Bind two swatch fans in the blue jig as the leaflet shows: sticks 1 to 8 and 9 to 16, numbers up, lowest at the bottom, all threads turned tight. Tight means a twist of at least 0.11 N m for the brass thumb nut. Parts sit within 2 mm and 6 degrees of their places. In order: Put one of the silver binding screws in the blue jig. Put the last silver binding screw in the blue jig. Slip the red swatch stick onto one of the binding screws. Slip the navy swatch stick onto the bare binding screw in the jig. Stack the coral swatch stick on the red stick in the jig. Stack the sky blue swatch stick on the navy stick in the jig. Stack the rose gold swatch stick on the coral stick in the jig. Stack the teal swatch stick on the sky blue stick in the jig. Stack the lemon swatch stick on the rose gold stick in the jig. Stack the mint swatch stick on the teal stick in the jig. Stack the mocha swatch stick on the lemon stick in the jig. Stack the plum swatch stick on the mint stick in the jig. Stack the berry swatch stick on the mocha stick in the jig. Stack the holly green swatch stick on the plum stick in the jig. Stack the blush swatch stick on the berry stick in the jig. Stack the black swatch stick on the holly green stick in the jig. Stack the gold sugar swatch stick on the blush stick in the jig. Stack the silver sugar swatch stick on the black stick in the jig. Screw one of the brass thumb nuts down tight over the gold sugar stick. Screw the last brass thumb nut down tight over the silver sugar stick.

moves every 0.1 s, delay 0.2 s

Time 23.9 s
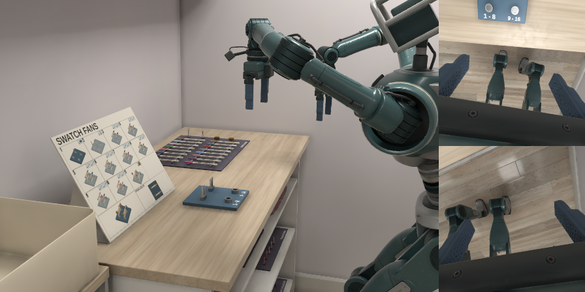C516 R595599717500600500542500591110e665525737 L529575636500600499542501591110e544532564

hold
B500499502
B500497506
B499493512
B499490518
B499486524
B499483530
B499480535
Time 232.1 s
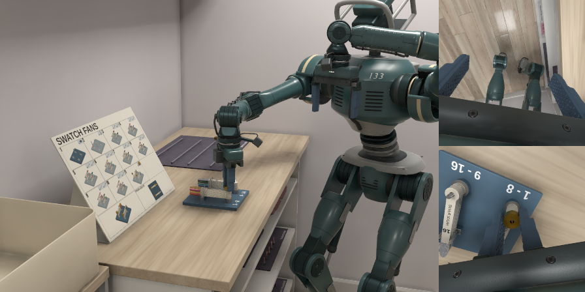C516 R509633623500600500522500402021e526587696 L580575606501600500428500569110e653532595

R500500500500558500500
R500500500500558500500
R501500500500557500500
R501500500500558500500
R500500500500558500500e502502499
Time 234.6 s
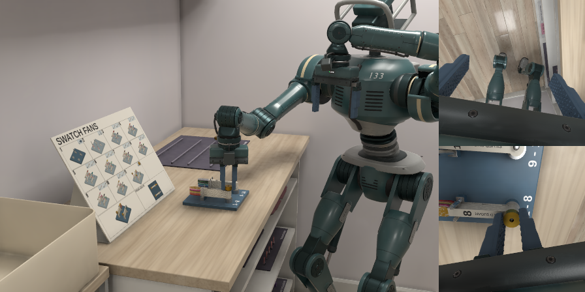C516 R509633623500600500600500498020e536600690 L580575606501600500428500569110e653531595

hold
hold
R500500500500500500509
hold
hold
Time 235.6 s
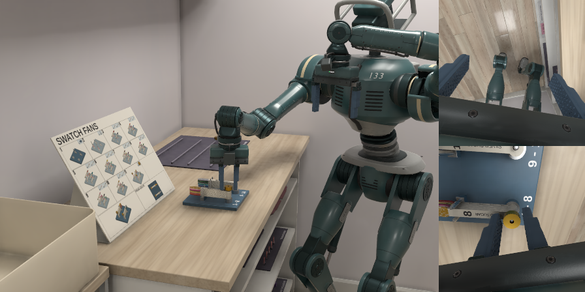C516 R509633623500600500600500502029e537600690 L580575606501600500428500569110e653531595

R500500500501443500500
R500500500501442500500
R500500500501443500500e492492504
R500500500500443499500
R499500500500443499500
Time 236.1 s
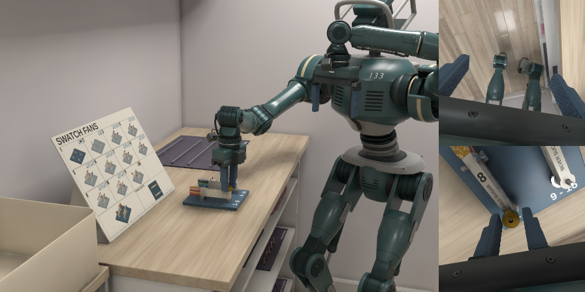C516 R509633623500600500553500585029e534598692 L580575606501600500428500569110e653531595

R500500500500443500500
R500499500500443500500
R500500500501442500500
R500500500501442500500
R500500500500443500500
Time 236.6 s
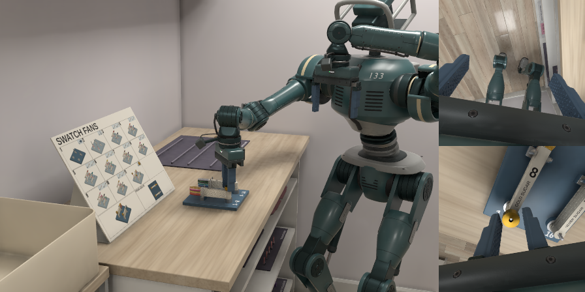C516 R509633623500600500454500589029e531595694 L580575606501600500428500569110e653531595

R500500500500442500500
R500500500501443500500
R500500500501443500500e495491502
R500500500500443500500
R500500500500443500500
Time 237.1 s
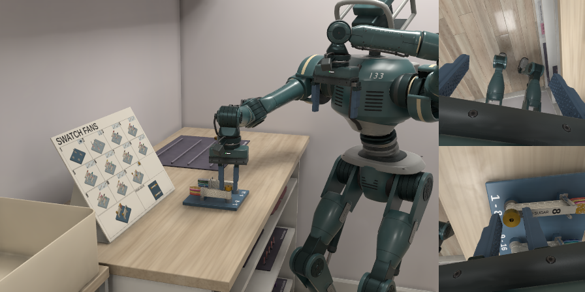C516 R509633623500600500400500506029e529592694 L580575606501600500428500569110e653531595

R500500500500442500500
R500500500500442500500
R500500500500442500500
R500500500501443500500
R500500500501443500500
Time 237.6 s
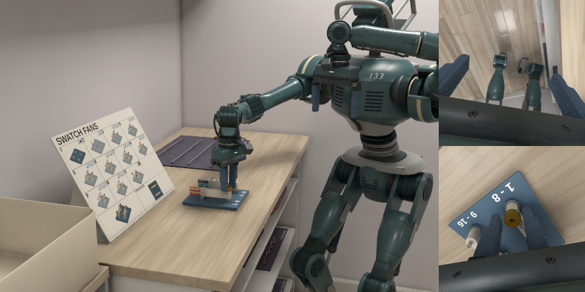C516 R509633623500600500444500417029e527589696 L580575606501600500428500569110e653532595

R500500500500443500500
R500500500500442500500
R500500500500442500500
R500500500500443500500e497493502
R499500501500446500500
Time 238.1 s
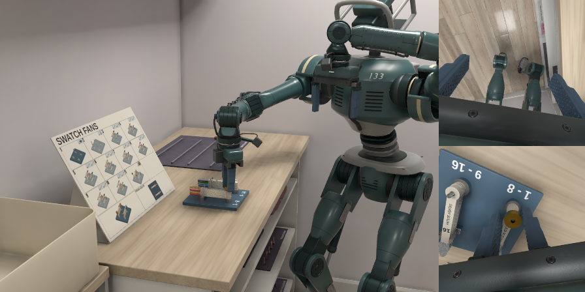C516 R509633623500600500542500409029e526587696 L580575606501600500428501569110e653532595

R499500500500466500500
R500500500500487500500
R501500500500498500500
R500500500500500500489
hold
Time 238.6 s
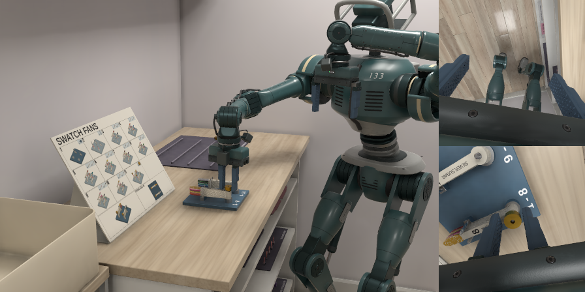C516 R509633623500600500587500451029e525585696 L580575606501600500428500569110e653532595

hold
hold
R500500500500504500500
R500500500500523500500
R500500500500544500500
